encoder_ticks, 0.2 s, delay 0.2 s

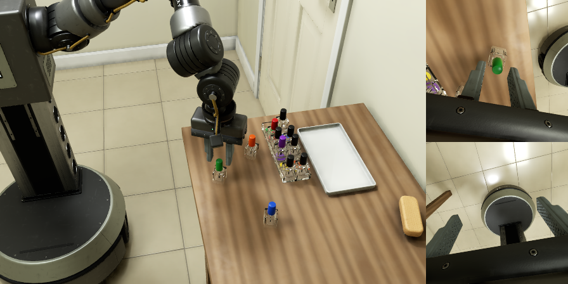R joints 143 -7 -129 87 -45 54 -172, 501 0 184, 0 0 -100, 0 -100 0, 110. L joints -30 132 8 91 -60 35 87, 461 581 77, 0 0 -100, -46 -89 0, 34. Torso joints 559. Camera 1128 455 789, -70 12 -70, 18 98 -2
3670,1971,585,3039,1531,2664,87,110,1708,3545,2135,3084,1370,2441,3041,34,559

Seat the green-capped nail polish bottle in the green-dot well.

3670,1972,585,3040,1531,2664,87,110,1688,3530,2139,3093,1387,2416,3049,34,559
